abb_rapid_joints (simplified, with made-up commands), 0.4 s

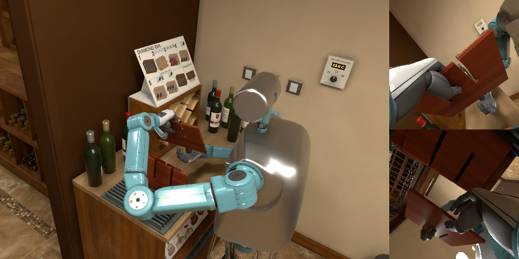R joints 1 30 -20 109 -35 52 -93, 380 -93 275, 24 45 86, 4 88 -47, 28, tips 15 25 124, 21 68 125, 4 68 126. L joints 76 28 -51 102 115 -62 -26, 398 -27 400, -16 -52 -84, 3 85 -53, 4, tips 15 -37 124, 21 -56 126, 4 -56 125. Torso joints 358. Base. Camera -20 944 1053, 27 -81 -52, -92 -37 10
T_ROB_R: MoveAbsJ [0.7,30.5,-20.3,109.4,-35.2,52.0,-93.4], v10, fine, tool0;
T_ROB_R: g_MoveTo 27.6;
T_ROB_R: Set_thumb [14.9,25.3,124.3];
T_ROB_R: Set_index [21.5,67.8,125.1];
T_ROB_R: Set_middle [4.1,68.0,125.6];
T_ROB_L: MoveAbsJ [76.0,28.4,-50.7,102.3,114.6,-62.3,-25.6], v10, fine, tool0;
T_ROB_L: g_MoveTo 3.6;
T_ROB_L: Set_thumb [15.1,-37.4,124.0];
T_ROB_L: Set_index [21.2,-55.7,125.6];
T_ROB_L: Set_middle [4.4,-56.4,125.1];
Set_torso [358.3];
Set_base [0.0,0.0,0.0];

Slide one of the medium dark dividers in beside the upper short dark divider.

T_ROB_R: MoveAbsJ [5.5,31.0,-23.7,117.2,-38.5,41.6,-86.2], v150, fine, tool0;
T_ROB_R: Set_thumb [14.8,25.3,124.2];
T_ROB_R: Set_index [21.5,67.9,125.1];
T_ROB_R: Set_middle [4.0,68.1,125.6];
T_ROB_L: MoveAbsJ [76.0,28.4,-50.6,102.3,114.6,-62.2,-25.7], v10, fine, tool0;
T_ROB_L: g_MoveTo 0.0;
T_ROB_L: Set_thumb [16.8,-56.1,117.0];
T_ROB_L: Set_index [19.9,-42.6,119.8];
T_ROB_L: Set_middle [4.9,-50.3,122.1];
Set_base [0.1,-0.1,0.0];
